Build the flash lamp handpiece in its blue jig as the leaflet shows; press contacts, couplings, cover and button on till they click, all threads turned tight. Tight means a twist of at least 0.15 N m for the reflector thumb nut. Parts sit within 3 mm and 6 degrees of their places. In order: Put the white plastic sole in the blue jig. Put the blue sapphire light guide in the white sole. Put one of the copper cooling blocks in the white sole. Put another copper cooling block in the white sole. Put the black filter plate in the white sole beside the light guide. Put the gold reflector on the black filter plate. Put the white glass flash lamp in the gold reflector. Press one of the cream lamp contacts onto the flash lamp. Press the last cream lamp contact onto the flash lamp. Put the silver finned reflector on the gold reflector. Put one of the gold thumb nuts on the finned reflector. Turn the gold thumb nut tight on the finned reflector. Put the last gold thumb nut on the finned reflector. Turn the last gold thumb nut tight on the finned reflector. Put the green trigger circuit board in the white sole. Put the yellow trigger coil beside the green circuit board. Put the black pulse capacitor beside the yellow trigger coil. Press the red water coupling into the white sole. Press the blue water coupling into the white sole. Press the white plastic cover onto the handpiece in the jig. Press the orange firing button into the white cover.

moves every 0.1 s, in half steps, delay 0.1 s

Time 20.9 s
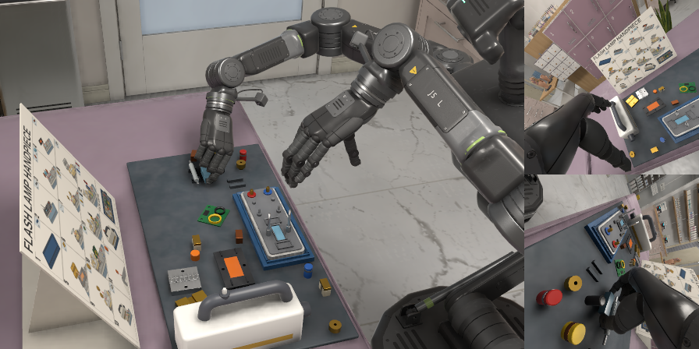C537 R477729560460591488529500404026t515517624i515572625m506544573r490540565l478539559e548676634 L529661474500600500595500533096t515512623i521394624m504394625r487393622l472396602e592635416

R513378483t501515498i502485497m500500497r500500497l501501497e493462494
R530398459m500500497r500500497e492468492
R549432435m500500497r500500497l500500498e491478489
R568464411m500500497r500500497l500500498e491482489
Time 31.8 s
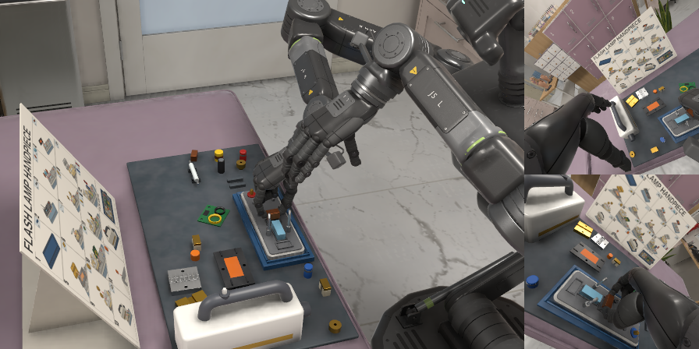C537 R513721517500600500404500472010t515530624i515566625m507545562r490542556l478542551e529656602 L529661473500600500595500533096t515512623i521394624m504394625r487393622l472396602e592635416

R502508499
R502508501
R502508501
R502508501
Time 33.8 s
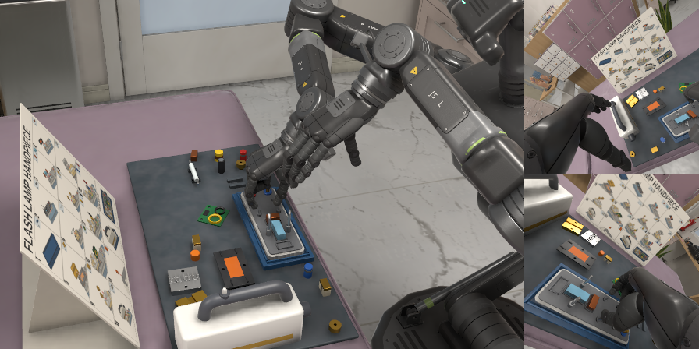C537 R505718527501600500403501478018t515524624i515571625m507544567r490541559l478541553e533656611 L529661473500600500595500533096t515512623i521394624m504394625r487393622l472396602e592635416

R427486606500518500500m500500506e543512576
R427490606500518500500t501499500r500499504l500500503e543516570
R426492608500518500500r500500502l500500502e540514557
R427500606502518501500t500499500m500500502r500500502
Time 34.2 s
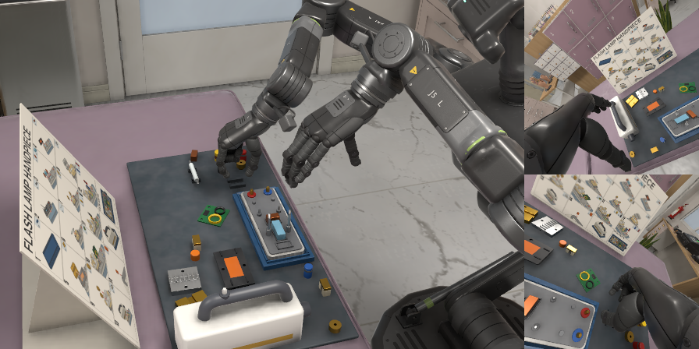C537 R492716545501600499401501488018t515523624i515570625m507544573r490540564l478540557e540658623 L529661474500600500595500533096t515512623i521394624m504394625r487393622l472396602e592635416

R427504604501518502500r500500502
R430510601501518502500l501500501
R433510600500516500500
R439512591500514500500
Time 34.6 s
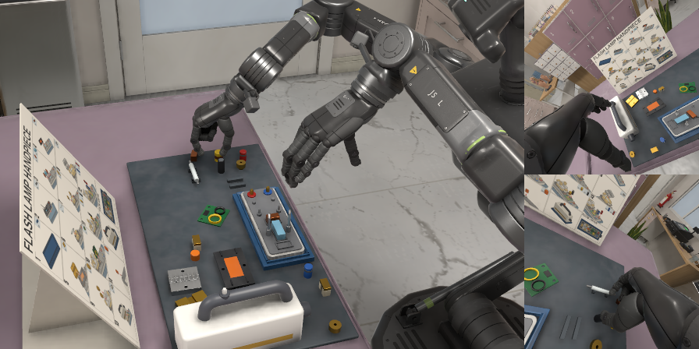C537 R475718569501600500400501502019t515523624i515570625m507543574r490540566l479540558e548663632 L529661474500600500595500533096t515512623i521394624m504394625r487393622l472396602e592635416

R451518573501512502500l500499501e506508508
R468528547501508502500e501506502
R486534521e495508496
R496522505
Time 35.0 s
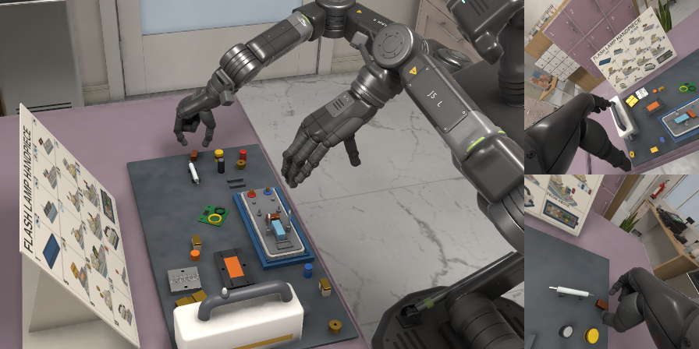C537 R468724580501600499400501507019t515523624i515570625m507544574r490540566l478539559e549665634 L529661474500600500595500533096t515512623i521394624m504394625r487393622l472396602e592635416

hold
R502498499
R504498499500502500500
hold
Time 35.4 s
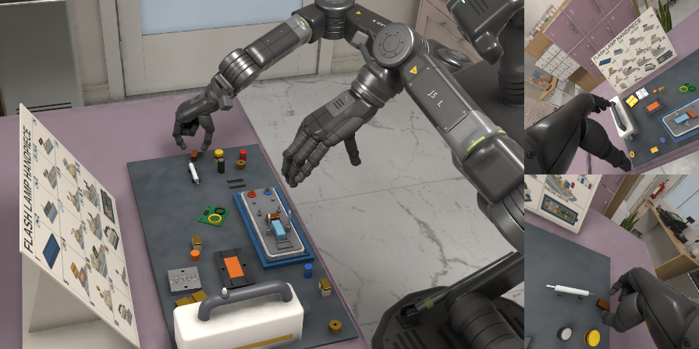C537 R468726580501600499400501508019t515523624i515570625m507544574r490540566l478539559e548665634 L529661474500600500595500533096t515512623i521394624m504394625r487393622l472396602e592635416

hold
R501504498502496501500t500504500i500497500
R502512499501494502500
R502520499t500504500i500497500
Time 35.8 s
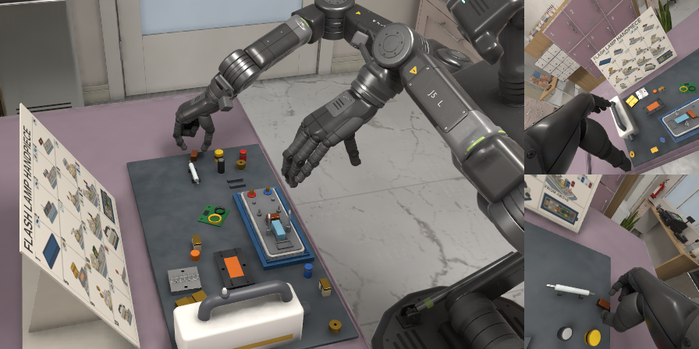C537 R467727580500600500400500506015t515525624i515568625m507544574r490540566l478539559e548666634 L529661474500600500595500533096t515512623i521394624m504394625r487393622l472396602e592635416

R502520499t500503500i500497500
R502514499
Rt500501500i500500501
Rt500502500i500498500
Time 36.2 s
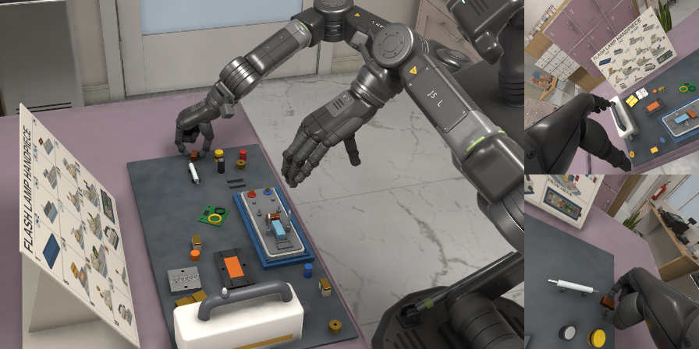C537 R468730580500600500400500506012t515528624i515566625m507544574r490540566l478539559e548667634 L529661474500600500595500533096t515512623i521394624m504394625r487393622l472396602e592635416

Rt501508498i501493498m500500498r500500498l501500499
Rt500502500i500497499m499500500r500501500l501500500
Rt500503500i500497500r500500501
R501496498500498500500r500500501l500500501
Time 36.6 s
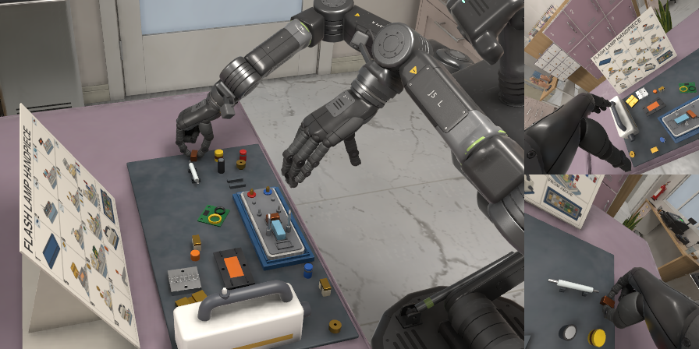C537 R468730580500600500400500506006t515532624i516563625m506543574r490540566l479539559e548667634 L529661474500600500595500533096t515512623i521394624m504394625r487393622l472396602e592635416

Rt500502501i500498501
Rt500503500i500497500
Rt500504500i500496500
Rt499500500i500495500
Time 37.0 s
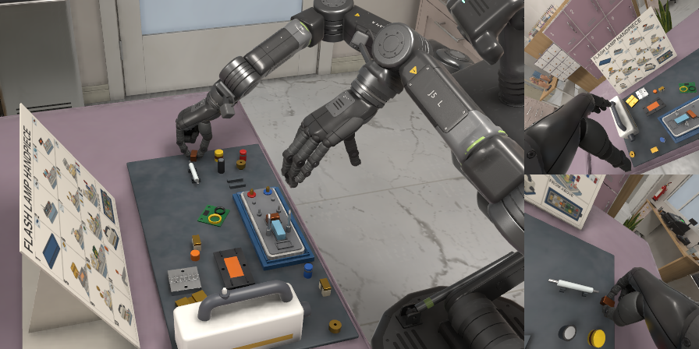C537 R467730580500600500400500505003t515534625i516560625m506543574r490540566l479539560e548667634 L529661474500600500595500533096t515512623i521394624m504394625r487393622l472396602e592635416

Rt500503499i500497499
Rt500509497i501492497m500500498r500500498l500501498
Rt501515495i502488495m500500497r500500497l501500497
Rt501515495r500500497l501500497
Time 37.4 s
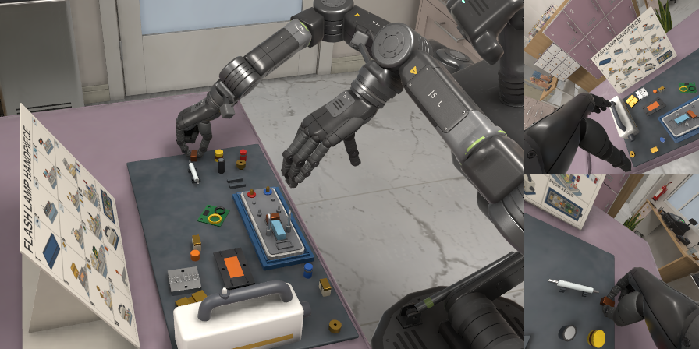C537 R467730580500600500400500505002t515534624i516559625m506544573r490540565l479539558e548667634 L529661474500600500595500533096t515512623i521394624m504394625r487393622l472396602e592635416

R495484495t502515495i502488495m500500497r500500497l501500497
R481464486500502500500m500500497r500500497
R461454475500504500500m500500497r500500497l500500498
R447468467502504501500m500500497r500500497l500500498
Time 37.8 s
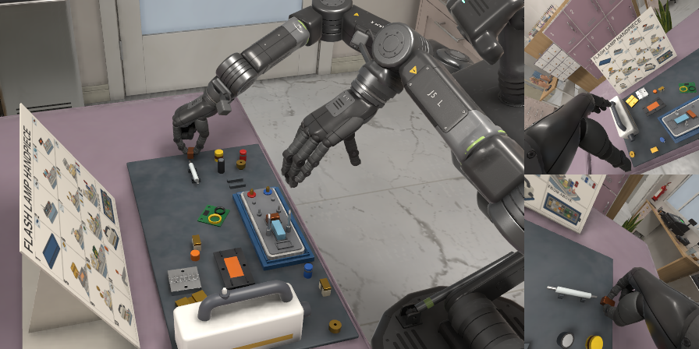C537 R463725578500600500400500506001t515535624i516559625m506544569r490540561l479539555e545665631 L529661474500600500595500533096t515512623i521394624m504394625r487393622l472396602e592635416

R446490464502504501500e453490443
R452510470t502514496m500500497r500501497l500501498e462494450
R472514482499502502500
R490508493i502487496m500500497l500501498
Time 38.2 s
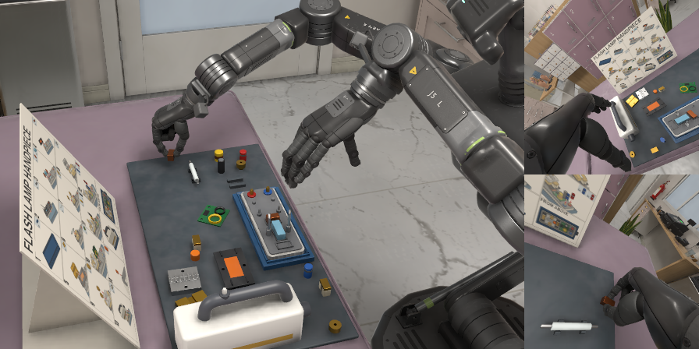C537 R454726572500600501400500508001t515535624i516559625m506544566r490541558l479540553e538664621 L529661473500600500595500533096t515512623i521394624m504394625r487393622l472396602e592635416

hold
Rm500501497r500501499l500501499
hold
hold
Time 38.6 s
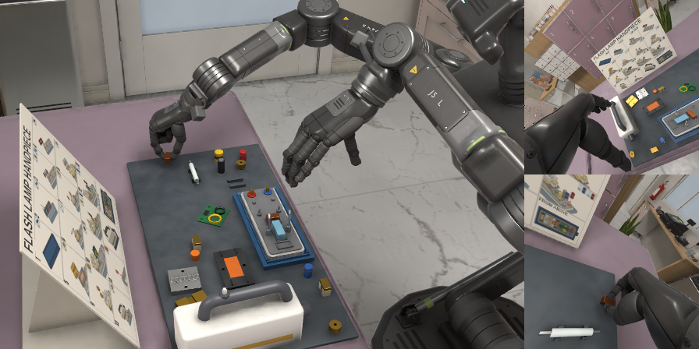C537 R454727572500600500400500508001t515535624i516559625m506545563r490541557l478541551e538664621 L529661474500600500595500533096t515512623i521394624m504394625r487393622l472396602e592635416

Rr499501499
hold
R502498499498498501500
R502502499
R502506499498500501500
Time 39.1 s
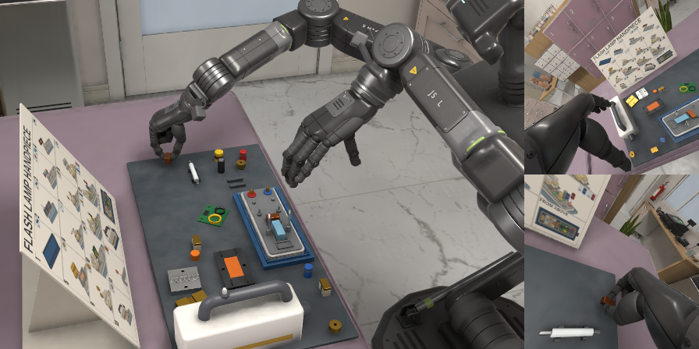C537 R454727572499600499400499507002t515535624i516559625m506545563r490542556l478541551e538664622 L529661474500600500595500533096t515512623i521394624m504394625r487393622l472396602e592635416

R502508499
R502510499
R502510501
R502508501
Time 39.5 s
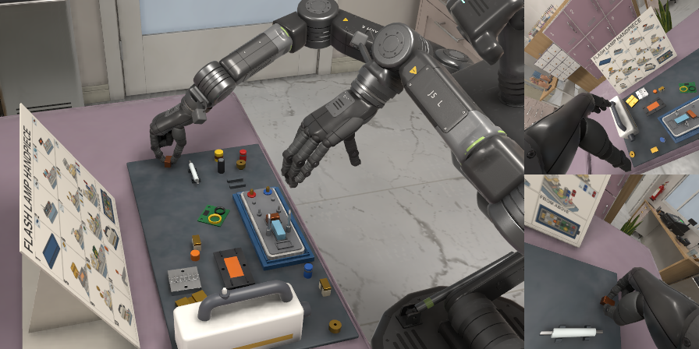C537 R454730572499600499400499508002t515535624i516559625m506545563r490542556l478541551e538665622 L529661474500600500595500533096t515512623i521394624m504394625r487393622l472396602e592635416

R502504499
hold
R502500499
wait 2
Rt501507498i501493498 L507486481500516500500
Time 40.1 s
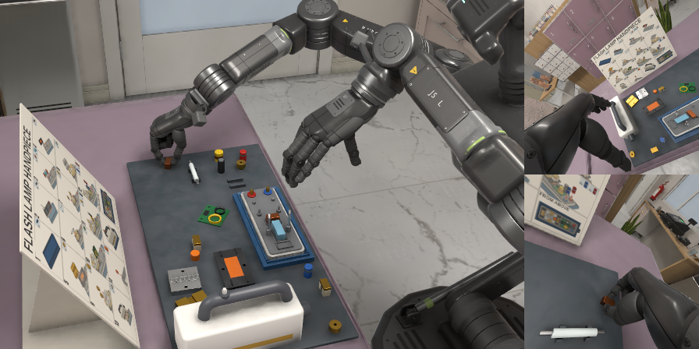C537 R453730572499600499400499508002t515535624i516559625m506545563r490542556l478541551e538666622 L529661474500600500595500533096t515512623i521394624m504394625r487393622l472396602e592635416

R502500499500498500500t500501500i500499500 L513474462500536500500
Rt500499500i500501500 L519476439502556501500
R502500499500500500500t500499500i500502500 L522488427502568501500
Rt500498500i500502500 L523508425500568500500
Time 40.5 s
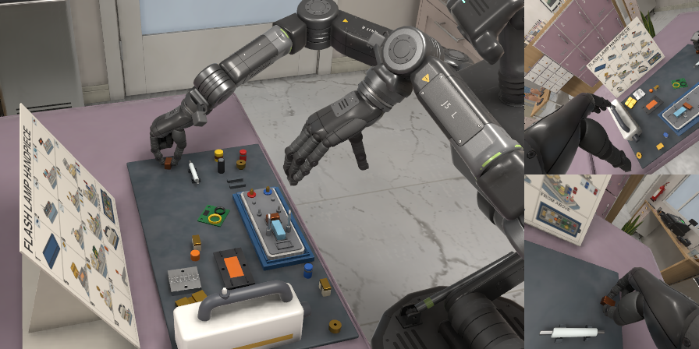C537 R454731572499600498400499507004t515534624i516561626m506545563r490542556l478541551e538666622 L531658466500600500600500506096t515512623i521394624m504394625r487393622l472396602e600642406

Rt500497500i499502500 L520520435499560502500e547556449
R502494501t500491500i499508500m500499504r500500503l500499501 L514530456500546500500
R502490501499498502500t500486500i499513500r500499504l501498505 L510530472500530500500
R502476501501486504500t500484500i500516500m500499508r501497504l500499504 L506522485500516500500
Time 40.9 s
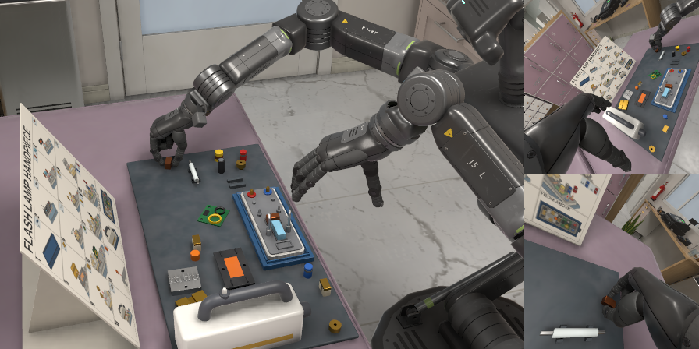C537 R454731571499600498400499507012t515528625i515566626m506544565r490542558l478541552e538666622 L534662454500600500595500468096t515512623i521394624m504394625r487393622l472396602e607652398

R502464501502468507500i500511500m500500505r500499505l500499503
R504460499505446512500m500500506l500500502
R506470500506430516500m500500504r500500504e523500529
R506476500510422517500r500500502l501500502
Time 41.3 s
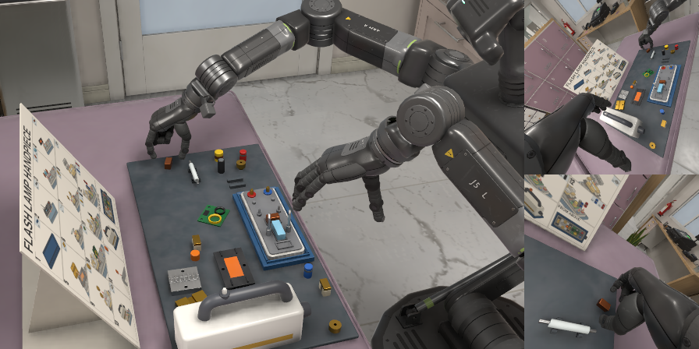C537 R454725571493600500402493481032t515515624i515579626m506544572r490541563l478540556e542666627 L535664453500600500593500464096t515512623i521394624m504394625r487393622l472396602e608653397

R504480501510422517500r500500502
R504486499512426516500r500500502l500500502
R502492501514426516500l500500502
R504500499518424517500
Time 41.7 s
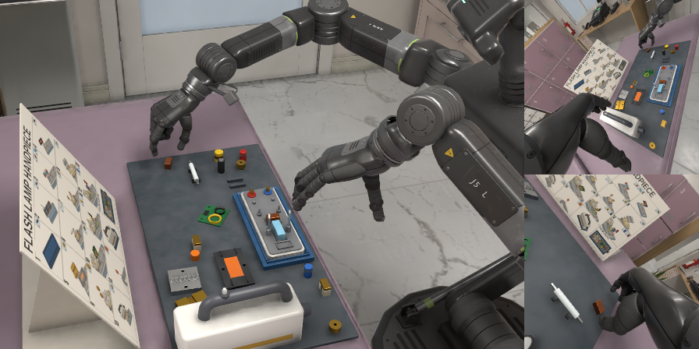C537 R454722571482598501426487434032t515514624i515580626m506544574r490540566l478539558e544668630 L535664453500600500593500464096t515512623i521394624m504394625r487393622l472396602e608653397

R504506499520422516500
R504508499521426514500
R504508499519436514500
R504510499516450511500
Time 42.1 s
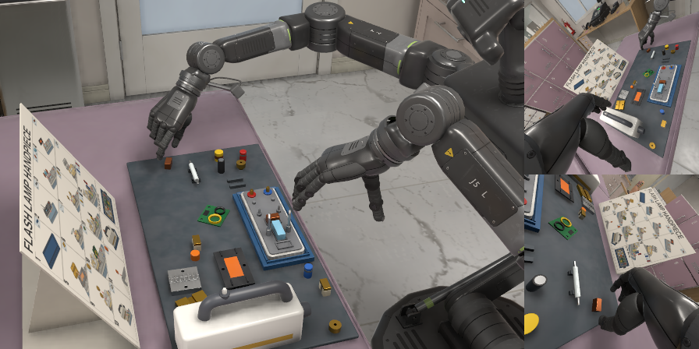C537 R454723572472596502464491407032t515514624i515580626m506544574r490540566l478539559e542672628 L535664453500600500593500464096t515512623i521394624m504394625r487393622l472396602e608653397

R504510499514460508500
R502506499509476505500
R502502499505488504500
hold
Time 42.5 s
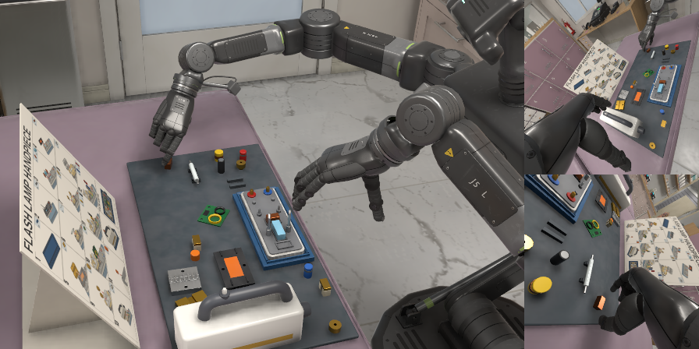C537 R454725571466594502493499400032t515514624i515580626m506544574r490540566l478539559e540674625 L535664453500600500593500464096t515512623i521394624m504394625r487393622l472396602e608653397

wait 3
L502498499
L505498497
hold
hold
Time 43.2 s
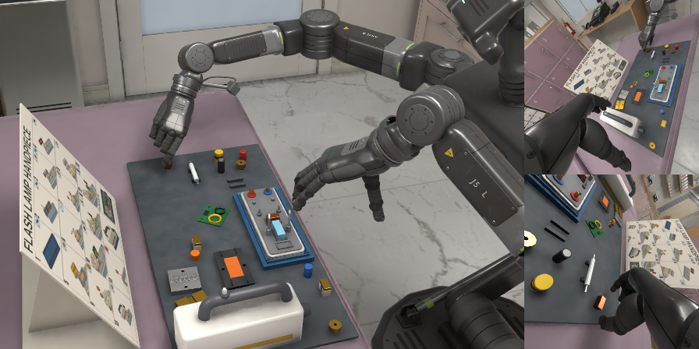C537 R454725572465594502494500400032t515514624i515580626m506544574r490540566l478539559e540674625 L535664453500600500593500464096t515512623i521394624m504394625r487393622l472396602e608653397

hold
R502506501501498498500t500503500i500496500
R502514501t500505500i500495500
R502524499500498500500i500495500
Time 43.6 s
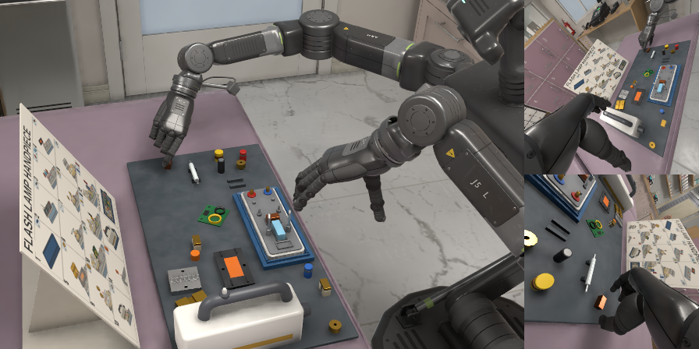C537 R454727572466594502495500400029t515516625i515577626m506544574r490540566l478539559e539675624 L535664453500600500593500464096t515512623i521394624m504394625r487393622l472396602e608653397

R502524499t500505500i500494500
R504516499500498500500t500504500i500494500
Rt500504500i500494500
R502498499t500504500i500494500
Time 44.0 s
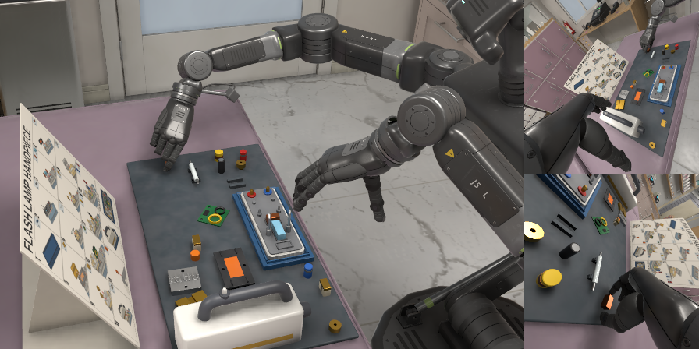C537 R454731572466594501496500400020t515522625i515570626m506544574r490540566l478539559e539677624 L535664453500600500593500464096t515512623i521394624m504394625r487393622l472396602e608653397

Rt500504500i500494500
Rt500505500i500494500
Rt500505500i500493500
Rt500505500i500499500
